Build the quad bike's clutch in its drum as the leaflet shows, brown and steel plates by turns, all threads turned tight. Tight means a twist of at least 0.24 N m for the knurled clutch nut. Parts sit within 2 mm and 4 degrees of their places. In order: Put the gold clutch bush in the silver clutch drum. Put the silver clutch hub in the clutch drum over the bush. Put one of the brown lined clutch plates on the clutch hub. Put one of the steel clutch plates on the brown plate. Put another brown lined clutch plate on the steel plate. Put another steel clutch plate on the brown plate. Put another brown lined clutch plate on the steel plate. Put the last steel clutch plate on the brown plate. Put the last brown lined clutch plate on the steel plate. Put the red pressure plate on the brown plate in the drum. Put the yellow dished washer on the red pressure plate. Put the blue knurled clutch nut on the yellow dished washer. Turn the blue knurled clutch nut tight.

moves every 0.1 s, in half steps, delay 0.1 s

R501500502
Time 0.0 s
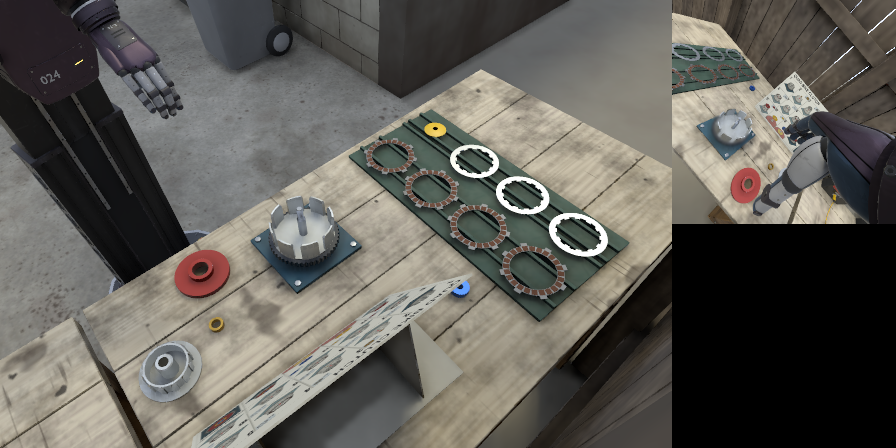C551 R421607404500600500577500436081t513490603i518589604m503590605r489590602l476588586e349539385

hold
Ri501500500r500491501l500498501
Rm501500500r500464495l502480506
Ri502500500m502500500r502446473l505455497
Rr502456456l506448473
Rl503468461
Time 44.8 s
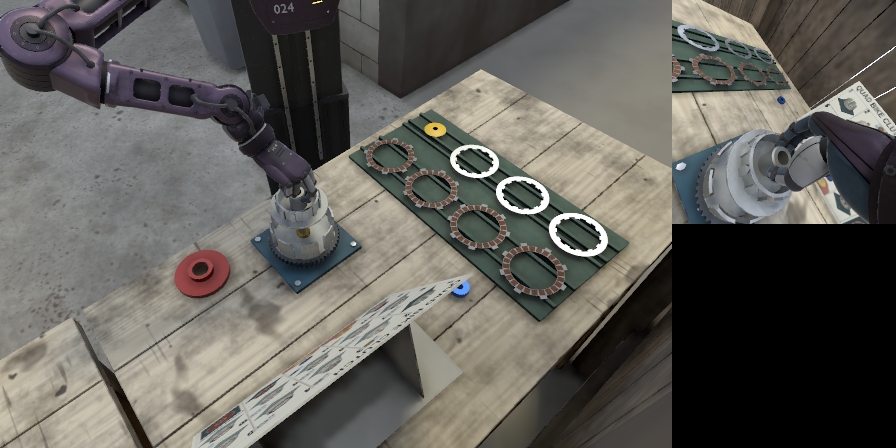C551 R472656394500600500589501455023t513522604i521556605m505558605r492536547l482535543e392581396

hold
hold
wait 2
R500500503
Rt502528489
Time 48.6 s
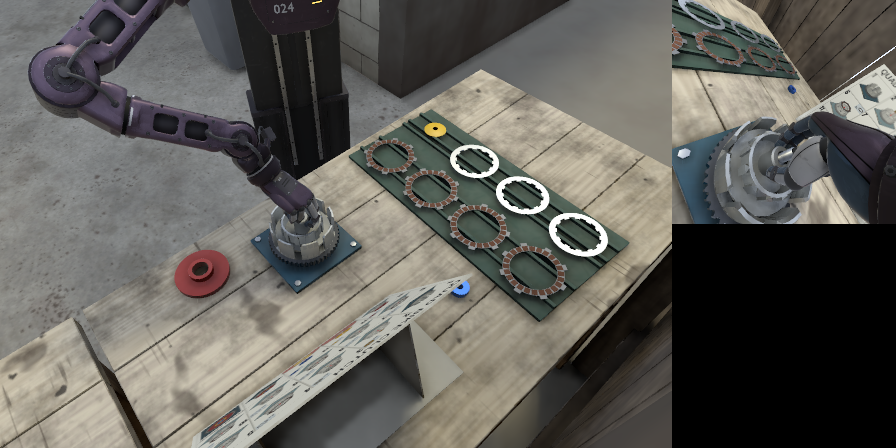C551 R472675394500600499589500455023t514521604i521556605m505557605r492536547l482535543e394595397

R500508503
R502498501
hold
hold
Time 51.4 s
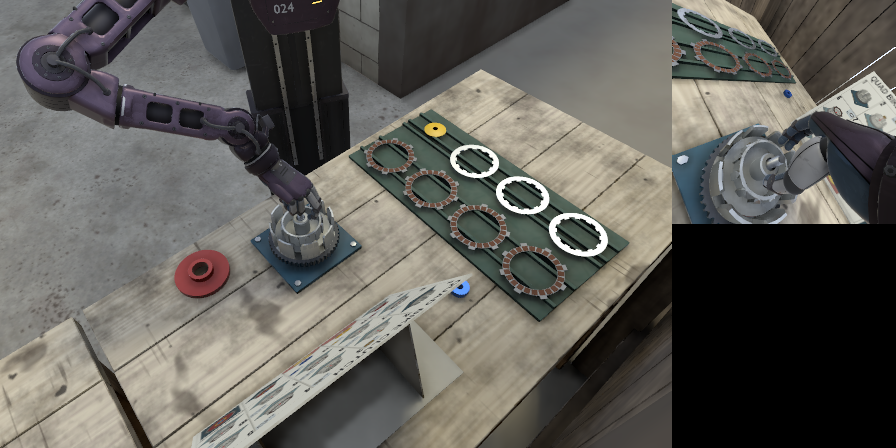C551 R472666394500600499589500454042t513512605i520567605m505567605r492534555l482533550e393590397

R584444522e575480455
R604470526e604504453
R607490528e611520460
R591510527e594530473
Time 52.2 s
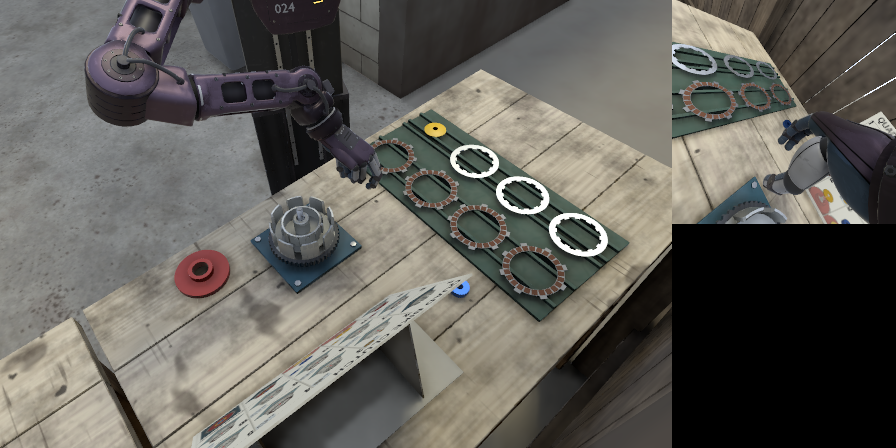C551 R501656401499600500589500455042t513512605i520567605m505567605r492534555l482533550e421590385

R502500501
hold
B499501502
B496506510
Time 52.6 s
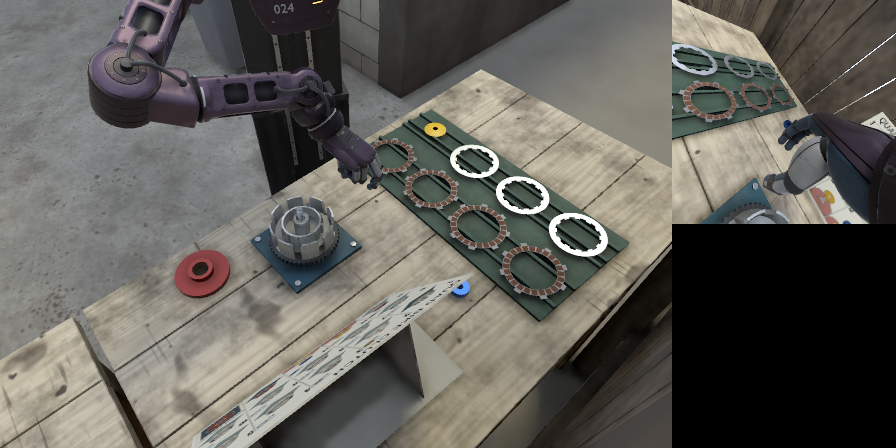C551 R501656401500600499589500455042t513512605i520567605m505567605r492534555l482533550e422590385

B492514522
B487522536
B481530549
B476536560
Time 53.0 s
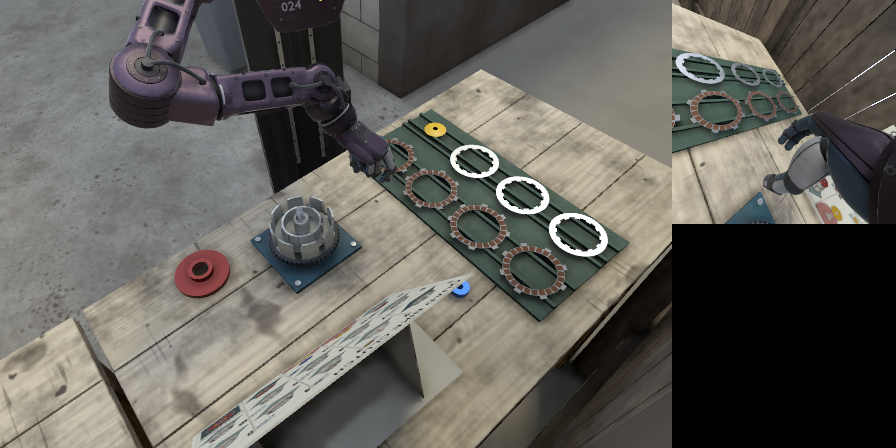C551 R509657407500600500592500460042t513512605i520567605m505567605r492534555l482533550e432590387

B473541568
B471544574
B469546578
B468546579
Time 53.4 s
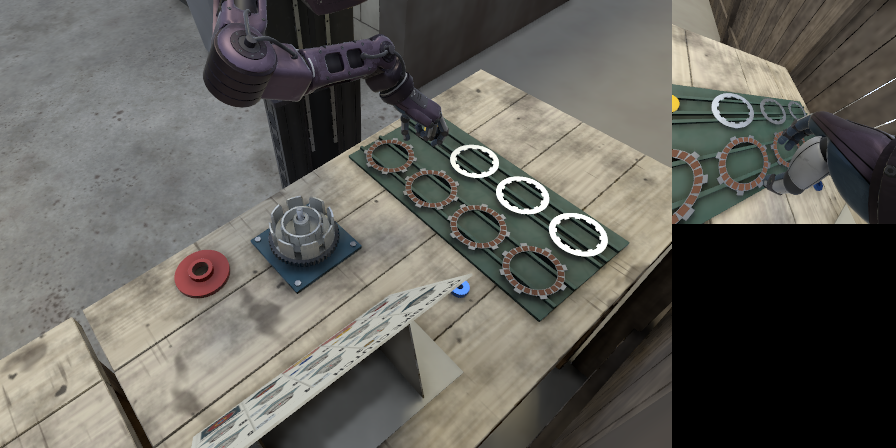C551 R537656431500600499598500478042t513512605i520567605m505567605r492534555l482533550e464590396

B469546578
B471543573
B474540567
B477534557
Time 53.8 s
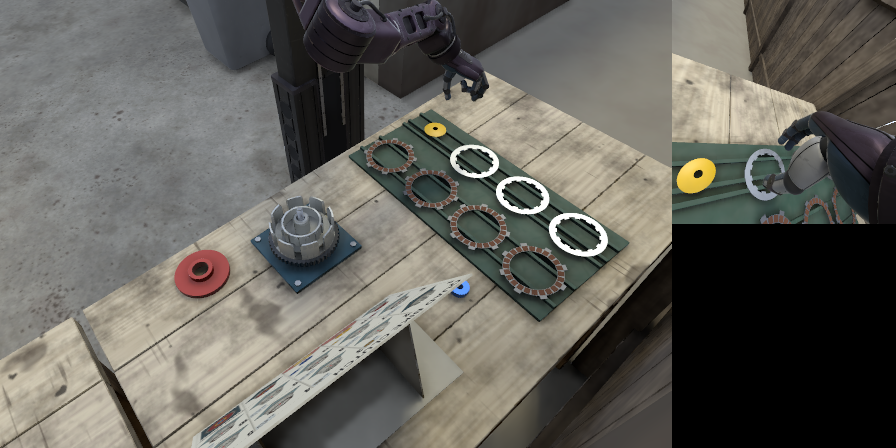C551 R562656465500600499600500500042t513512605i520567605m505567605r492534555l482533550e499590414

B482528546
B487520533
B493512521
hold
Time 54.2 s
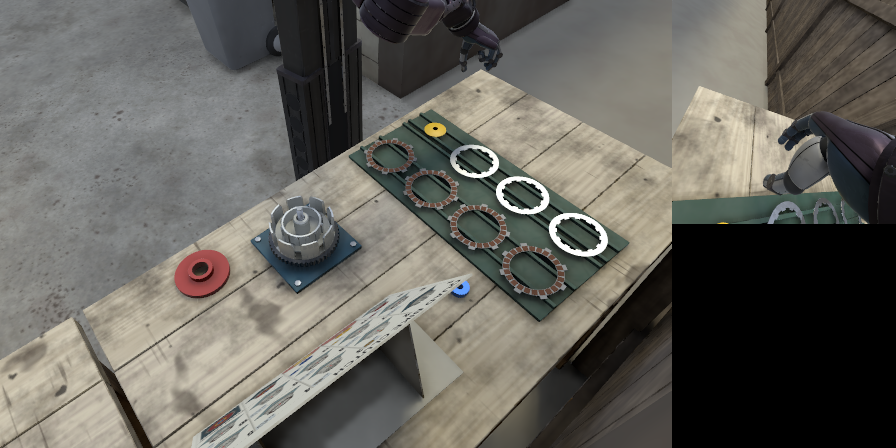C551 R573656489500600499599500514042t513512605i520567605m505567605r492534555l482533550e518590430

hold
hold
hold
hold
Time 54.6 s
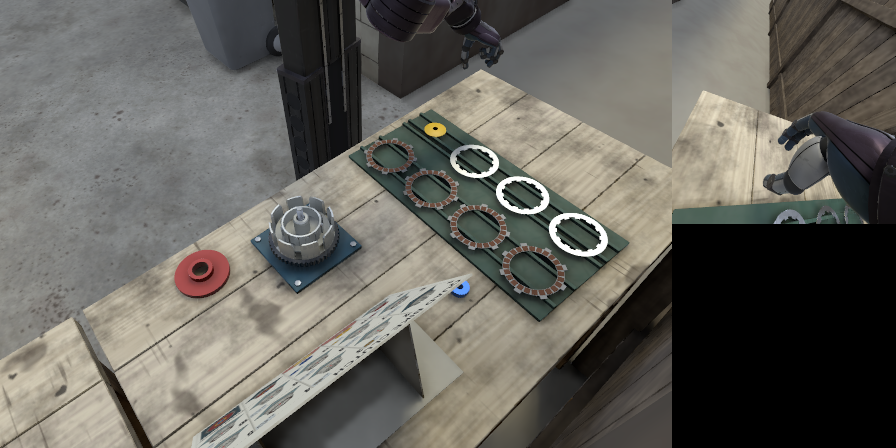C551 R574657490500600499599500515042t513512605i520567605m505567605r492534555l482533550e520590431

hold
hold
hold
R496486489502510499500
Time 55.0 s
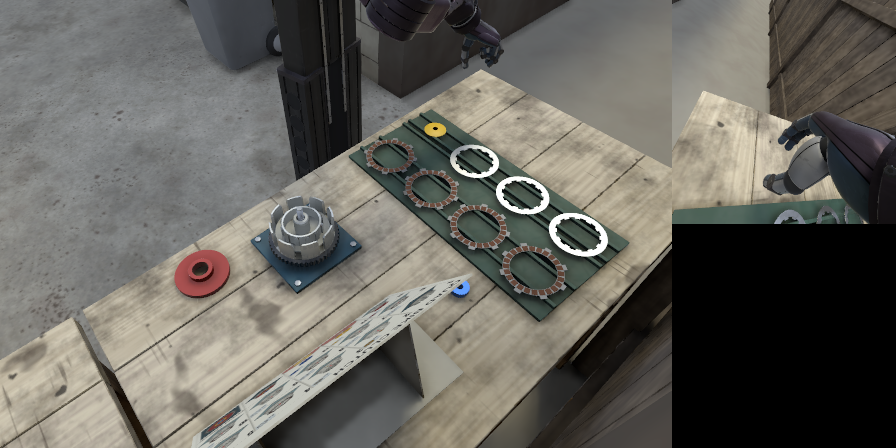C551 R574656491500600499599500515042t513512605i520567605m505567605r492534555l482533550e520590431

R492476471504522501500
R481474441506530500500
R468482416507532502500
R457494401504530501500e397478466
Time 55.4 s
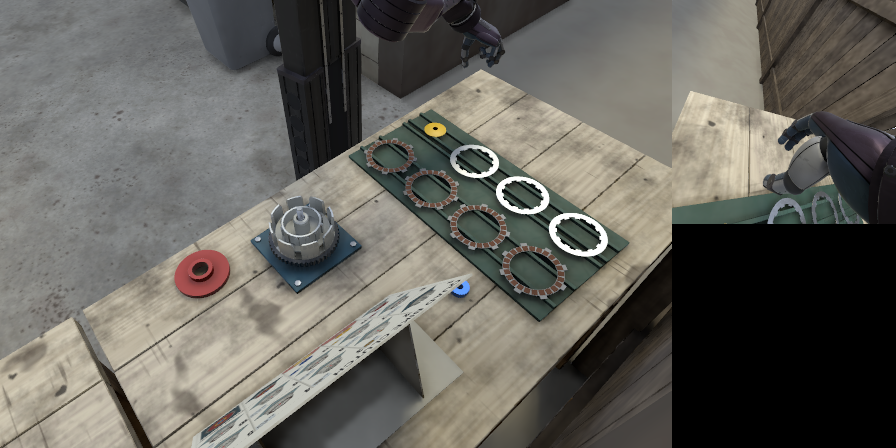C551 R573653485500600502600500503042t513512605i520567605m505567605r492534555l482533550e514589429

R447504404504526501500e394482476
R437514412504526501500e387494485
R428520423504526501500e383500493
R417530438504524499500e385508505
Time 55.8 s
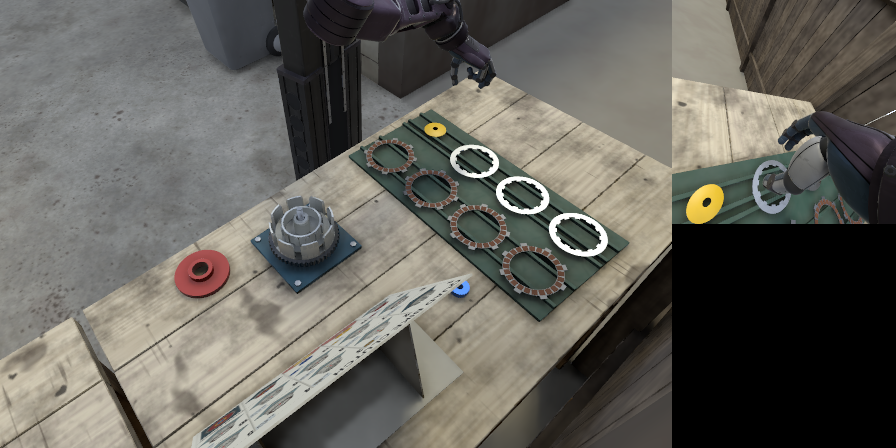C551 R562653466501600506599500484042t513512605i520567605m505567605r492534555l482533550e493586423

R409536452504524499500e388508512
R406544467504524499500
R405550476504524501500
R407558488504522499500
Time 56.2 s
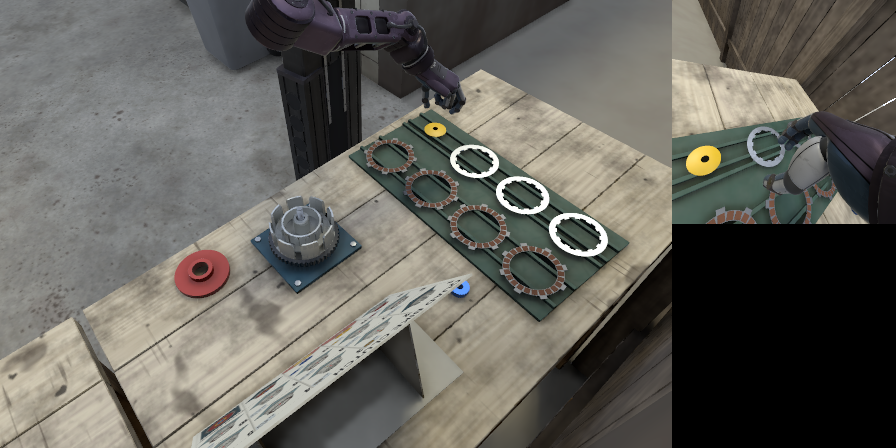C551 R545660455503600509595500467042t513512605i520567605m505567605r492534555l482533550e470587425

R414564496504522499500
R422576502504524499500
R436584504504524499500
R458580502504522499500
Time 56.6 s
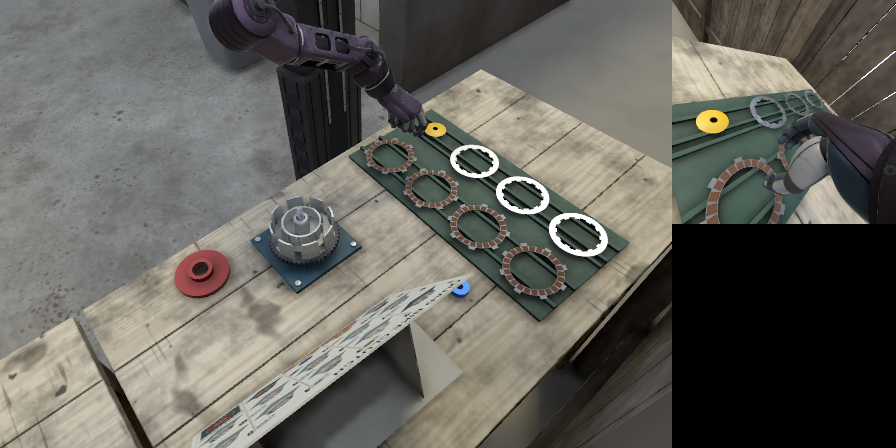C551 R527673453505599511588500453042t513512605i520567605m505567605r492534555l482533550e457591430

R480566503504516499500
R494538502502510499500
hold
hold
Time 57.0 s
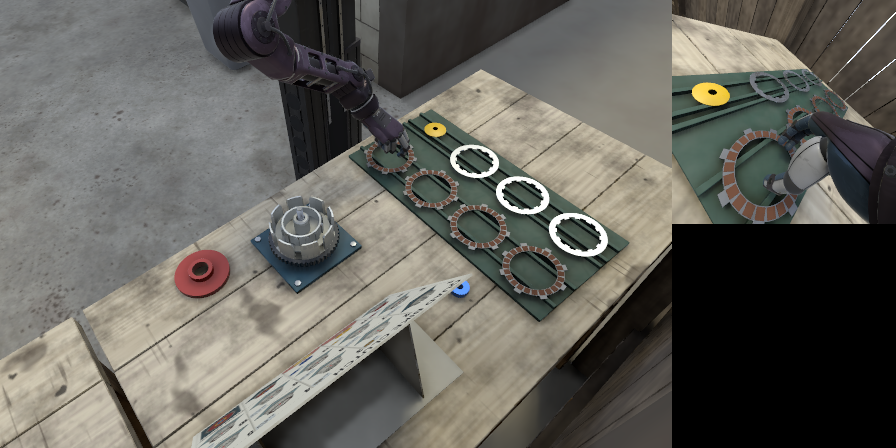C551 R521686454508599513582501443042t513512605i520567605m505567605r492534555l482533550e457598432

hold
hold
hold
R504500499
hold
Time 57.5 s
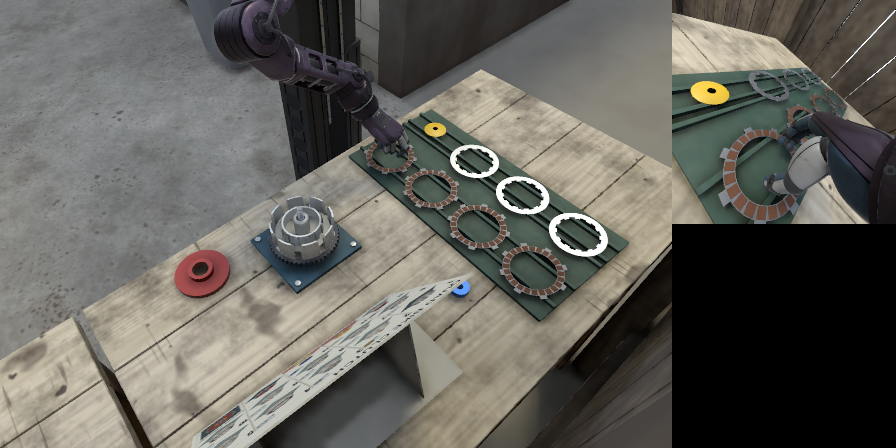C551 R521686454508599513582501442042t513512605i520567605m505567605r492534555l482533550e457598432

hold
hold
Rt500497500i498503500m498494500r500498494l501499496
Rm498492502
Rm499484495
